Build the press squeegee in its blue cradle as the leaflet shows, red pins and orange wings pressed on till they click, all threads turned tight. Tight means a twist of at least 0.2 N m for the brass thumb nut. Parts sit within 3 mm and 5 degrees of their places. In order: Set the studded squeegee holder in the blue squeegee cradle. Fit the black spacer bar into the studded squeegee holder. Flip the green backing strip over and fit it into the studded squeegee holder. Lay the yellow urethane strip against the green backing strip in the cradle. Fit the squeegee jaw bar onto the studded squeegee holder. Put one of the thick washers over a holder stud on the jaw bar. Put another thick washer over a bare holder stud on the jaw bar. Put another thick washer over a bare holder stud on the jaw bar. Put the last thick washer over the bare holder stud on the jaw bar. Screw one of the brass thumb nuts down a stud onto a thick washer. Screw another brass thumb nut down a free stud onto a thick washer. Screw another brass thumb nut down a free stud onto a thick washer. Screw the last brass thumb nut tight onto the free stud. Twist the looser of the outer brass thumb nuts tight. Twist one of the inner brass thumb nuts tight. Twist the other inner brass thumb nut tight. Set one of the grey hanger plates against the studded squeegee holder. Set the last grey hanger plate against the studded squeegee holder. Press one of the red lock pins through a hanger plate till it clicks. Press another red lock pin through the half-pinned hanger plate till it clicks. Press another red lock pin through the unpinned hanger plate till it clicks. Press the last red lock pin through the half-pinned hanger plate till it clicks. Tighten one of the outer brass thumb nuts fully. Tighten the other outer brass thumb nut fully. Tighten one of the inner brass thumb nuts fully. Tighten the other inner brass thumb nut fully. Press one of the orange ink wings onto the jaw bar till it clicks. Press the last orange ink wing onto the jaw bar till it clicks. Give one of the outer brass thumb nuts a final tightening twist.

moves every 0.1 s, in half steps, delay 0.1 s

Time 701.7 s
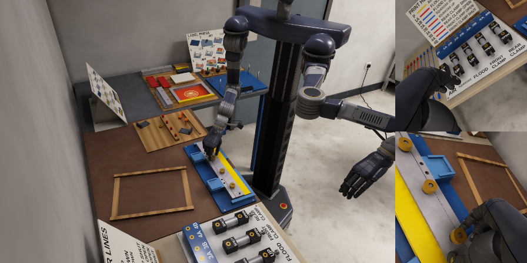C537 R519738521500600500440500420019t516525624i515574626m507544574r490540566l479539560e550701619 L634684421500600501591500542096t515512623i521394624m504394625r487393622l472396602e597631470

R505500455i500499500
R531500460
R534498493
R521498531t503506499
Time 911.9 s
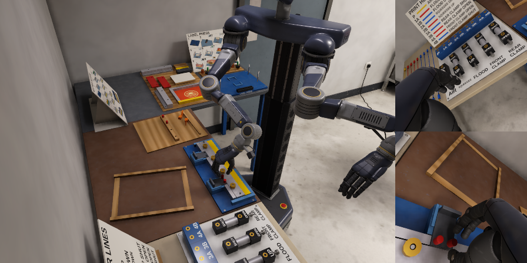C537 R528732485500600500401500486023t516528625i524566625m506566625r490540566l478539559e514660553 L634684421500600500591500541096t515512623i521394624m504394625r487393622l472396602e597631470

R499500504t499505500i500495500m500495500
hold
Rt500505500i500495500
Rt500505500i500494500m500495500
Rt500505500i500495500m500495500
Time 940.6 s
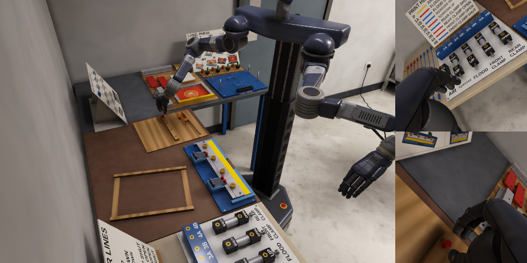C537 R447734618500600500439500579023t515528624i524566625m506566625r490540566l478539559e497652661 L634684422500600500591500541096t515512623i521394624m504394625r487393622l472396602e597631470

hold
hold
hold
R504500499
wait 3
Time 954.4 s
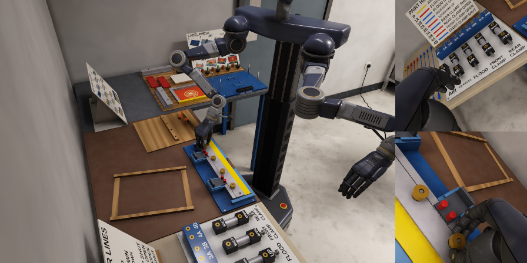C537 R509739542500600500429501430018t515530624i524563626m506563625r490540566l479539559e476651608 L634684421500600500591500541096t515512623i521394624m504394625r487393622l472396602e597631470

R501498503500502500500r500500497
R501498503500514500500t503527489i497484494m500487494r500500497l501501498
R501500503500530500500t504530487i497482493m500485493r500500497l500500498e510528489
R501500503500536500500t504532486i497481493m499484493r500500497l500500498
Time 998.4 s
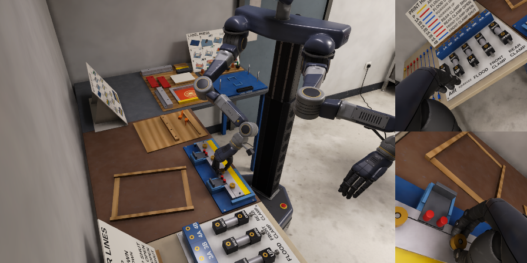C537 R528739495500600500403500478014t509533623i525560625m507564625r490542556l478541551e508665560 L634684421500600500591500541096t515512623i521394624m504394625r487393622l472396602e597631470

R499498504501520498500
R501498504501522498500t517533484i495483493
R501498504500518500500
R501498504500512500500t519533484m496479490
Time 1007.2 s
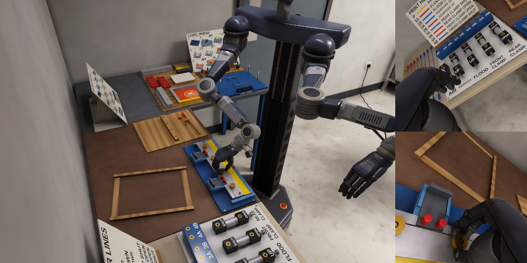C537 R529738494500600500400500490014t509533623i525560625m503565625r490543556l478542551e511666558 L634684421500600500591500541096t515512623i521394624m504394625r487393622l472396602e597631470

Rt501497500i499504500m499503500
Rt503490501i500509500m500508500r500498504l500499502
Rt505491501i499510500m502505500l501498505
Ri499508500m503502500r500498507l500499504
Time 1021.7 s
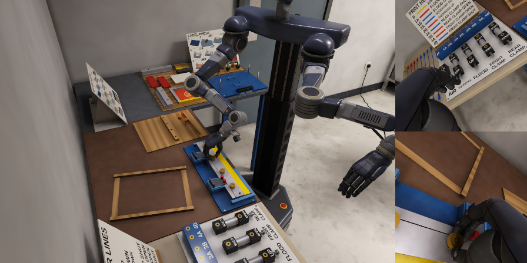C537 R518738519500600500401500486013t513533623i524563626m507559624r490543556l478542551e497674583 L633684422500600500591500541096t515512623i521394624m504394625r487393622l472396602e597631470

Rt504509498i498494499m499497499
Rt499499500i499501500m500501500
Rt500498500i499502500m500502500
Rt501497500i499503500m501503500
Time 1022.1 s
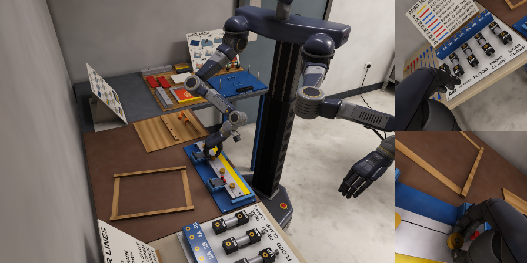C537 R518738519500600501401500486016t511531624i525564626m506560624r490543556l478542551e497674582 L634684421500600500591500541096t515512623i521394624m504394625r487393622l472396602e597631470

Rt501496500i499504500m501504500
Rt503490500i499509499m501512501r500499502l501498502
Ri500506499m500513501r500498506l500499503
Rt502495501i500503500r500500505l501498505
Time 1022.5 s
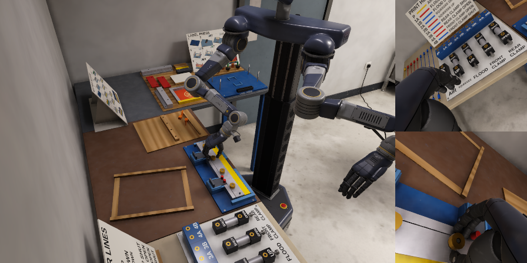C537 R519738519500600500401500486030t513524624i524571626m507568624r490542557l478541552e497674582 L634684421500600500591500542096t515512623i521394624m504394625r487393622l472396602e597631470

Rm499502501r500499503l500499503
Ri500499500m500498500r500500502l501498503
Rr500500502l501499503
Rr500500502
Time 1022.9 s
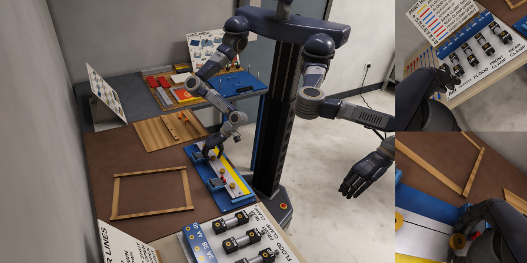C537 R519738518500600500401500486036t514521625i524572625m506573625r490541563l479539557e497674582 L634684421500600500591500541096t515512623i521394624m504394625r487393622l472396602e597631470

Rr500500502
Rr500500502l500500501
R501498503r500500502
R499484502r500499501e494490494
R499470502500498500500t501501500r500499501
R501474504500486500500i500499500m500498500
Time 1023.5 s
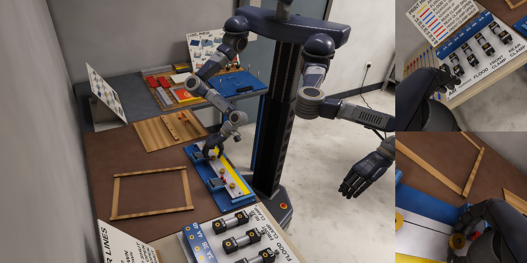C537 R519737518500600500401500486036t514521625i524572625m507573625r490541566l479539559e496674582 L634684421500600500591500541096t515512623i521394624m504394625r487393622l472396602e597631470

R501484504500474500500
R501492504500462500500m500499500
R499496504500452500500e466468524
R499496502498446499500
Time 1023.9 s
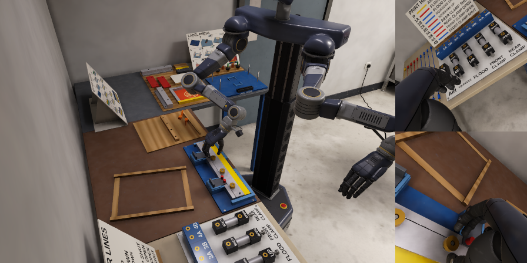C537 R519733519500600500405500468034t515522625i524571625m507571625r490540566l479539559e492670584 L634684421500600500591500541096t515512623i521394624m504394625r487393622l472396602e597631470

R501496503498444499500
R501498504500446500500e465458528
R499498504500446500500
R501498504500446500500
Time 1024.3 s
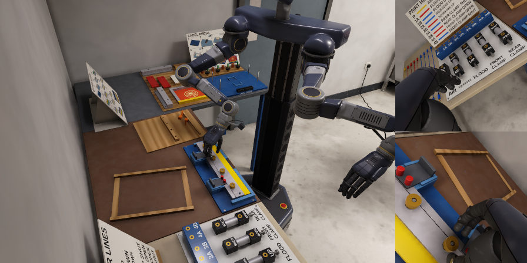C537 R519733519500600500426500432034t515522625i524571625m507571625r490540566l479539559e484662590 L634684421500600500591500541096t515512623i521394624m504394625r487393622l472396602e597631470

R501498504498446499500e471448522
R499498504498452499500
R499500502501460498500
R501502503501470498500
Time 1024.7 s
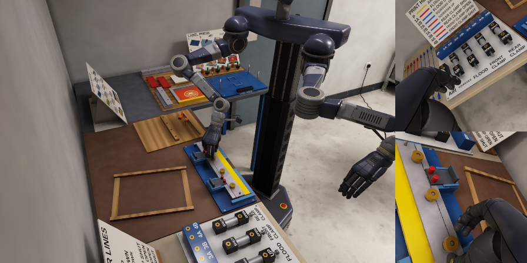C537 R518733519499600500459499409034t515522625i524571625m507571625r490540566l479539559e478651595 L634684421500600500591500541096t515512623i521394624m504394625r487393622l472396602e597631470

R499502502500480500500
R499500502498490499500
hold
R501500504500500500500
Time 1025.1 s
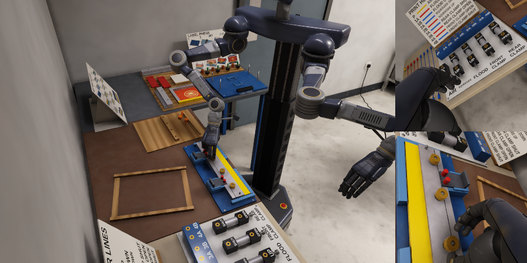C537 R518733519500600500474500403034t515522625i524571625m507571625r490540566l479539559e476647596 L634684421500600500591500541096t515512623i521394624m504394625r487393622l472396602e597631470

hold
hold
hold
R500510500
R500520500
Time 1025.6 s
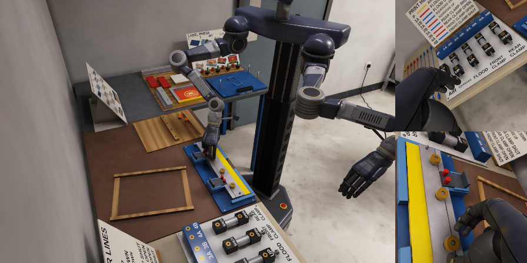C537 R518733519500600500475500403034t515522625i524571625m507571625r490540566l479539559e476647597 L634684421500600500591500541096t515512623i521394624m504394625r487393622l472396602e597631470

R499524502
R497520501
R499512502
hold
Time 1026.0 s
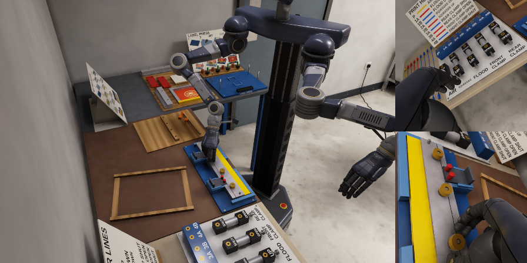C537 R518738518500600500475500403034t515522625i524571625m507571625r490540566l479539559e477651597 L634684421500600500591500541096t515512623i521394624m504394625r487393622l472396602e597631470

hold
Rt500505500i500496500m500496500
Rt500506500i500495500
Rt500506500i500495500m500495500
Rt500505500i500495500m500495500
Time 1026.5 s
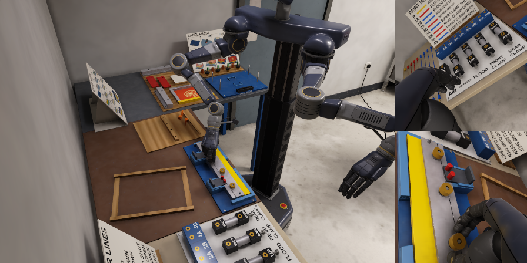C537 R518738519500600500474500403027t515526625i524568625m507568625r490540566l479539559e478651597 L634684421500600500591500541096t515512623i521394624m504394625r487393622l472396602e597631470

Rt500505500i500495500m500495500
Rt500505500i500495500m500495500
Rt500502499i500498500m499500500
Rt501516495i499493497m499494497r500500498l500501499
Rt503529488i497486495m499488494r500500497l500501498
Rt504537482i497481492m499483492l501500497
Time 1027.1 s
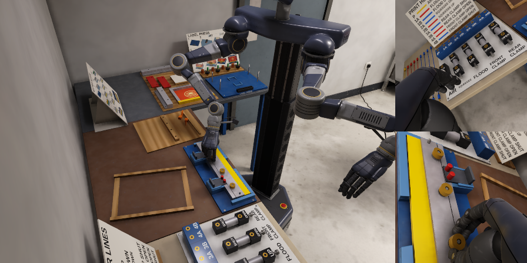C537 R518738518500600500474500403018t515530625i524564626m506563625r490540566l479539559e478651597 L634684421500600500591500541096t515512623i521394624m504394625r487393622l472396602e597631470

R499498502500504500500r500500497l501501497
R499498502500516500500t505535483i497480492r500500497e506512496
R499498502500530500500i496481493r500500497l500500498
R499498502500536500500r500500497l500500498
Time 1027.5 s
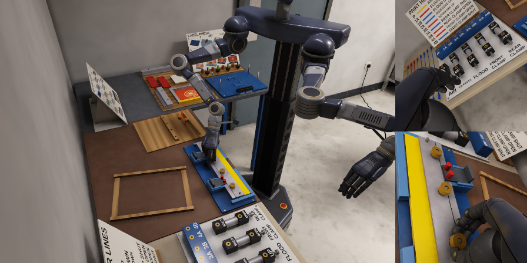C537 R518739519500600500470500405014t514533624i525563625m505562624r490540562l479540555e478653597 L634684421500600500591500541096t515512623i521394624m504394625r487393622l472396602e597631470

R499498502500538500500e516534491
R499498502500538500500t509535483r500501497l500501498
R499498502499536502500
R497498503499536502500t513535484m501482492l500501498
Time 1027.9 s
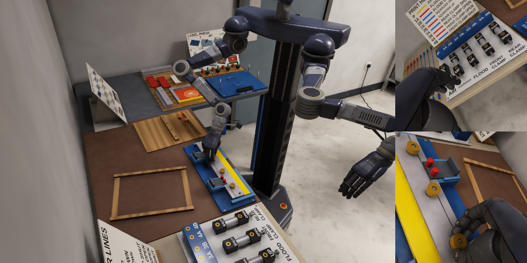C537 R519739518501600500445500417014t509533623i525561625m505563625r491540559l479540553e482660595 L634684421500600500591500541096t515512623i521394624m504394625r487393622l472396602e597631470

R497498503500534500500t514535483r499501499e519524481
R499498502500522500500
Rt515535483i495482492m499484492r499501499l500501499
hold
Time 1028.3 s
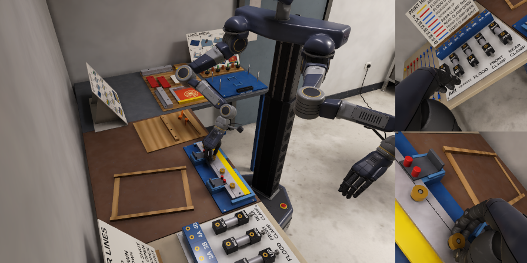C537 R518739519500600500427500431013t509533623i525561625m507562625r490541557l479541551e485666593 L634684421500600500591500541096t515512623i521394624m504394625r487393622l472396602e597631470

hold
R502498501500510500500t517535482m498484492r500502499
R502498501500520500500
R502498501500522500500
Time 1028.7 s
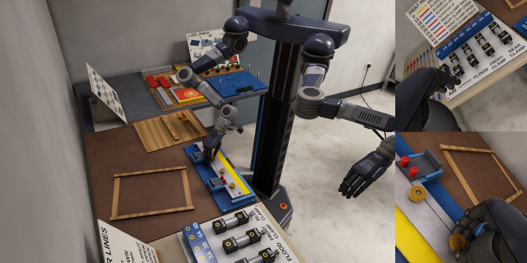C537 R518739519500600500424500435013t508533623i524562625m507562624r490543556l478542551e486667592 L634684421500600500591500541096t515512623i521394624m504394625r487393622l472396602e597631470

R502498501500520500500t519535482i496480492
hold
R501498503500506500500t522535482
hold
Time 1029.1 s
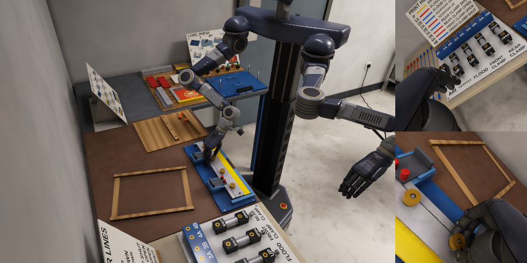C537 R518739519500600500418500443012t507534623i525562625m506561624r490543556l478542551e489670591 L634684421500600500591500541096t515512623i521394624m504394625r487393622l472396602e597631470

hold
Rt513519494i497489497m499492497
Rt499500500i500499500m500499500
Rt500499500i500501500m500501500
Rt501498500i500503500m501503500
Rt502497500i500504500m500504500
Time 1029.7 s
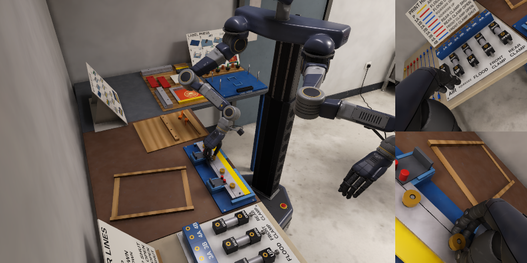C537 R518738518500600500417500444016t505532623i526563625m506563625r490543556l478542551e489670591 L634684421500600500591500541096t515512623i521394624m504394625r487393622l472396602e597631470

Rt504491500i499508500m500508500r500499502l500499501
Rt507489501i499509500m500510500r500496504l501497503
Rt506492501i499505500m500506500r500499505l500499504
Rt505497501m500501500r500499503l500499503
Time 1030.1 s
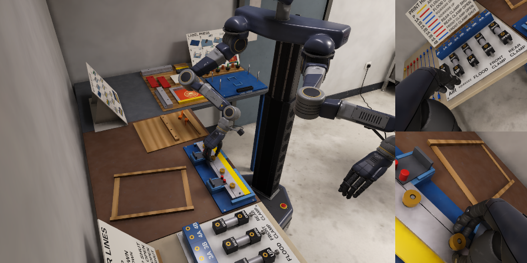C537 R518738518500600500417500444031t509524623i525571625m506571625r490542557l478541552e489670590 L634684421500600500591500541096t515512623i521394624m504394625r487393622l472396602e597631470

Ri499499500r500500506l500499506
hold
Rt501501500r500499504
Rr500500502
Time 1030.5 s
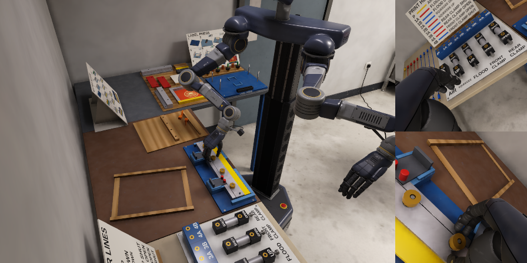C537 R518738518500600500417500444036t514521624i524572625m506572625r490540564l478539558e489670590 L634684421500600500591500541096t515512623i521394624m504394625r487393622l472396602e597631470

hold
hold
R499480502
R497462503e490482499
R486454510500502500500e483476507
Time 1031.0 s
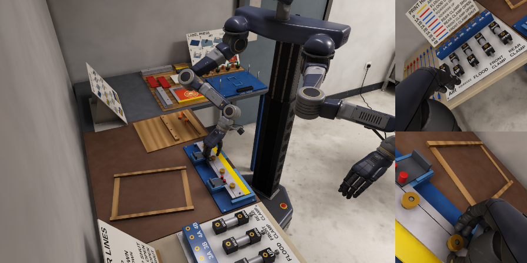C537 R518736518500600500417500444035t515522624i524572625m506572625r490540566l478539559e489670590 L634684421500600500591500541096t515512623i521394624m504394625r487393622l472396602e597631470

R472450518500504500500e478476520
R455444526500508500500e470472536
R437440535500512500500e468466548
R428442542500512500500e470464559
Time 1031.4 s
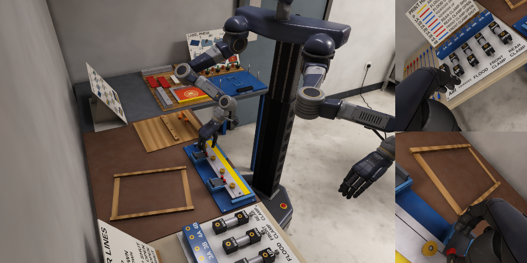C537 R510724522500600500414500448035t515522624i524572625m506572625r490540566l478539559e484664595 L634684421500600501591500541096t515512623i521394624m504394625r487393622l472396602e597631470

R426444546500512500500e475464565
R428446548500514500500e478464567
R429448551500512500500e484464569
R430448554500512500500e489464573
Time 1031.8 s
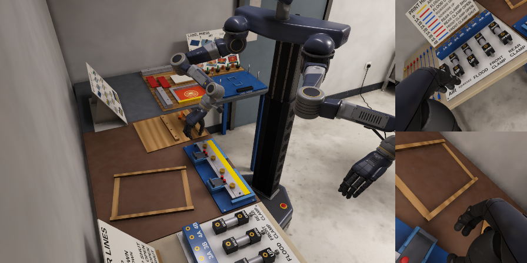C537 R494712532500600500410500457035t515522624i524572625m506572625r490540566l478539559e478656609 L634684421500600500591500541096t515512623i521394624m504394625r487393622l472396602e597631470

R431450556500512500500e495464575
R432452559500510500500e500462577
R434452559500510500500e505462574
R437452564500510500500e512462572
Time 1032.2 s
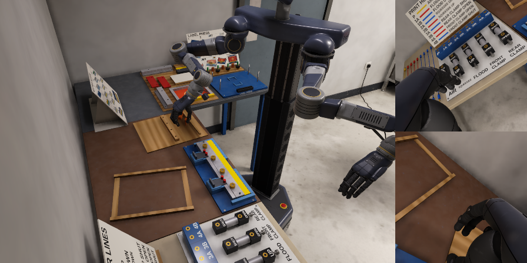C537 R479701544500600500407500464035t515522624i524572625m506572625r490540566l478539559e477648626 L634684421500600500591500541096t515512623i521394624m504394625r487393622l472396602e597631470

R438452567500508500500
R442454568500508500500
R443456571500508500500
R444458573500508500500e535470570
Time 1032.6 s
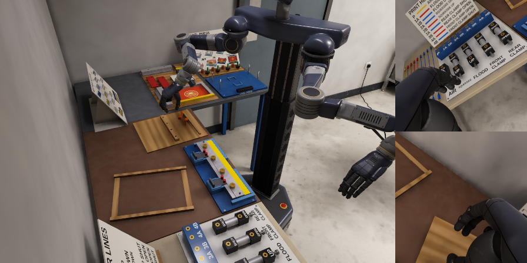C537 R465691559500600500404500471035t515522624i524572625m506572625r490540566l478539559e481640644 L634684422500600500591500541096t515512623i521394624m504394625r487393622l472396602e597631470

R445458576500506500500e539466565
R451460578502504501500e543472564
R452462581500504500500e546478555
R453464583500506500500e549482554
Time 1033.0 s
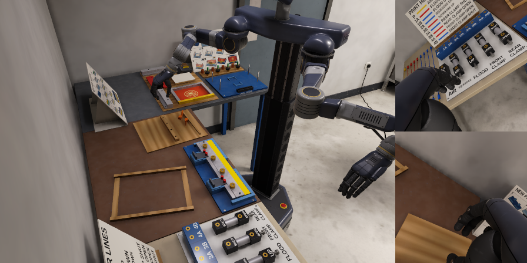C537 R453682576500600500403500475035t515522624i524572625m506572625r490540566l478539559e490634659 L634684422500600500591500541096t515512623i521394624m504394625r487393622l472396602e597631470

R457466585e552486550
R463474580499502502500e550490543
R467484573e545496535
R478498556500502500500
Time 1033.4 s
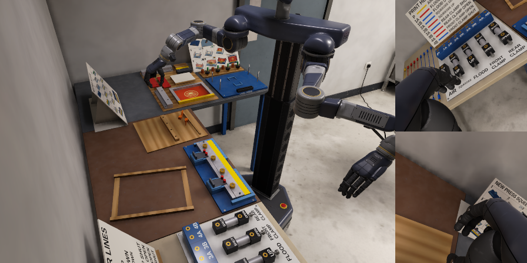C537 R444676593500600500403500477035t515522624i524572625m506572625r490540566l478539559e502631671 L634684422500600500591500541096t515512623i521394624m504394625r487393622l472396602e597631470

R487506536
R494508517
hold
R502500501
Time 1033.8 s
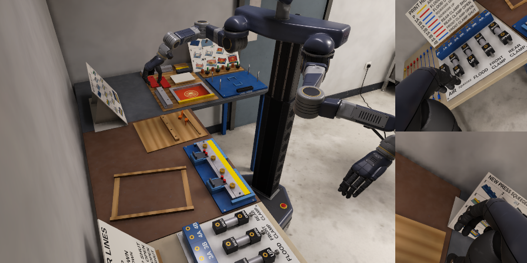C537 R441677600500600500402500478035t515522624i524572625m506572625r490540566l478539559e507632674 L633684422500600500591500541096t515512623i521394624m504394625r487393622l472396602e597631470

hold
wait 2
R504500501
hold
hold
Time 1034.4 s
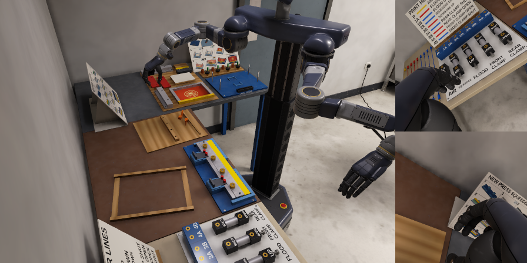C537 R441677600500600500402500478035t515522624i524572625m506572625r490540566l478539559e507632674 L633684422500600500591500541096t515512623i521394624m504394625r487393622l472396602e597631470

R502498501
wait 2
B501498497
B502493486
B505485472
B507478458
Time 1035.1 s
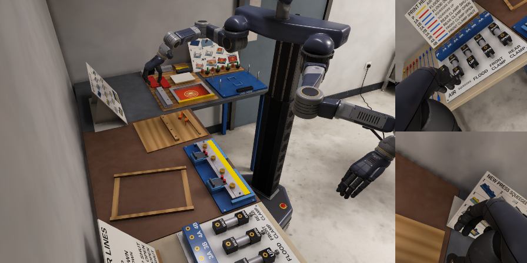C537 R441676602500600500402500480035t515522624i524572625m506572625r490540566l478539559e507632676 L630685421500600501592500540096t515512623i521394624m504394625r487393622l472396602e594631470

B509471447
B510466437
B511463432
B511463429
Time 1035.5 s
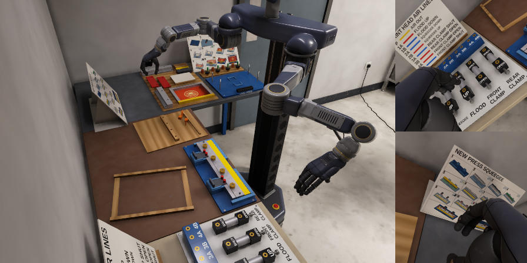C537 R433677633500600500400500495035t515522624i524572625m506572625r490540566l478539559e510632695 L591684424500600501597500525096t515512623i521394624m504394625r487393622l472396602e564631479

B511463430
B510465434
B509468441
B508474450
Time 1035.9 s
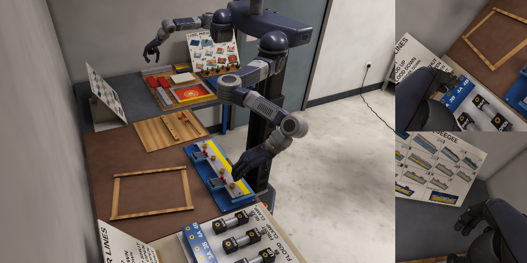C537 R431677676500600500401500517035t515522624i524572625m506572625r490540566l478539559e520632720 L542684438500600500600500504096t515512623i521394624m504394625r487393622l472396602e527631496

B507480462
B505488476
B502495490
hold
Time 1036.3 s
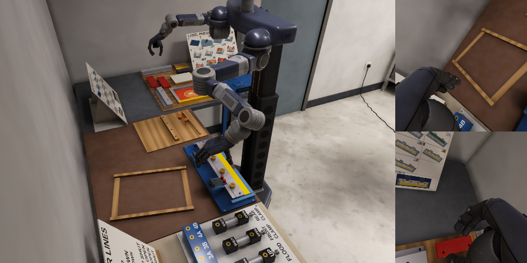C537 R434677701500600499404500528035t515522624i524572625m506572625r490540566l478539559e528632733 L515684452501600500600499492096t515512623i521394624m504394625r487393622l472396602e507631510

hold
hold
hold
hold
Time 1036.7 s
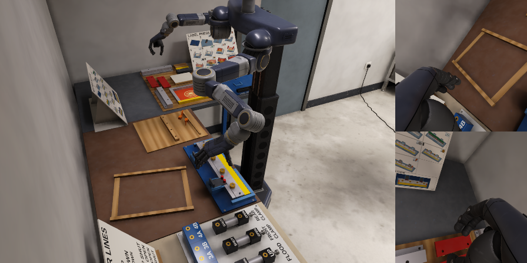C537 R435676700500600500404500528035t515522624i524572625m506572625r490540566l478539559e528632733 L515684450500600501600500492096t515512623i521394624m504394625r487393622l472396602e507631510

R501506504 L501502504
R502516502e498518500 L504518499e500518500
R504532499e498536500 L506536497e500536500
R504542497e498546500 L504546499e500548500
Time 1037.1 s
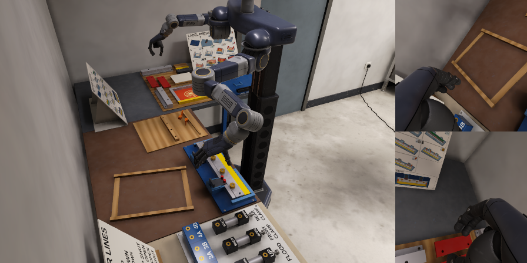C537 R434679701500600500404500529035t515522624i524572625m506572625r490540566l478539559e528634733 L515686451500600500600500492096t515512623i521394624m504394625r487393622l472396602e507633510

R502546500e498546500 L502546500e500546502
R502546500e498542500 L500544502e500542500
R502534502e498536500 L500534502e500538500
R502516502e498522500 L502516502e498522500
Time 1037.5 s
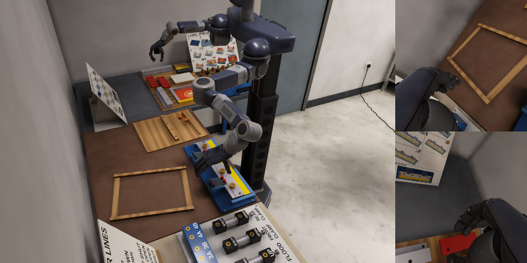C537 R434689700500600500404500529035t515522624i524572625m506572625r490540566l478539559e528644733 L515697451500600500600500492096t515512623i521394624m504394625r487393622l472396602e507643510

hold
hold
L502500500
hold
